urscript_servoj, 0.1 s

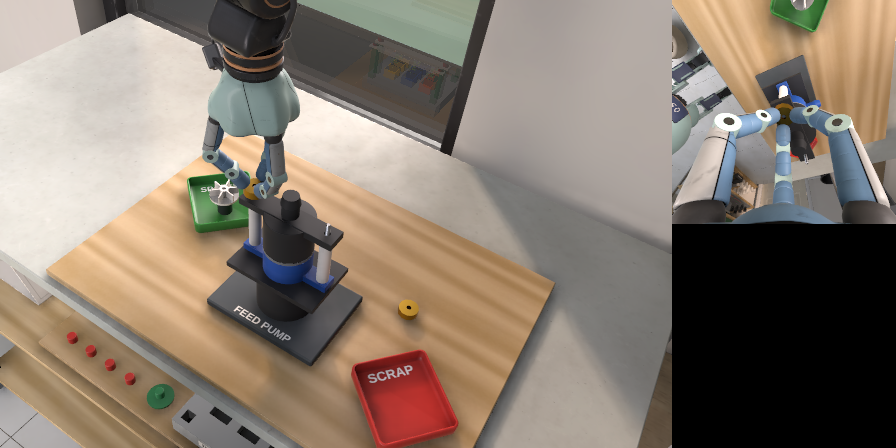R joints 15 11 95 3 62 44, 451 -119 210, 1 0 -100, 50 -86 1, 14, tips 0 -14 144, 13 9 145, -14 7 145. Torso joints 166. Camera -19 -392 689, 67 24 -71, 41 -91 9
servoj([0.2644, 0.1997, 1.6555, 0.0562, 1.0904, 0.7596])
rq_move(230)
set_thumb([0.000, -0.014, 0.144])
set_index([0.013, 0.009, 0.145])
set_middle([-0.014, 0.007, 0.145])
set_torso([0.166])

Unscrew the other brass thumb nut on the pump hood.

servoj([0.2670, 0.2025, 1.6599, 0.0627, 1.0845, 0.2389])
rq_move(254)
set_thumb([0.000, -0.011, 0.143])
set_index([0.005, 0.003, 0.141])
set_middle([-0.005, 0.003, 0.141])
